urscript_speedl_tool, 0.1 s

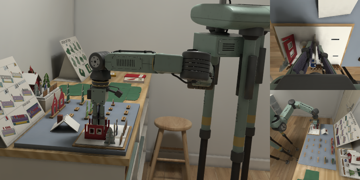R -116 453 1380, 0 100 0, 9 0 100, 15. Base. Camera 516, 1 22 98, 100 -5 0

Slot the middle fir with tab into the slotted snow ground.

speedl(in_tool([0.008, 0.009, -0.187, 0.00, 0.00, 0.00]), a=5)
rq_move(212)
set_base([0.000, 0.000, 0.00])
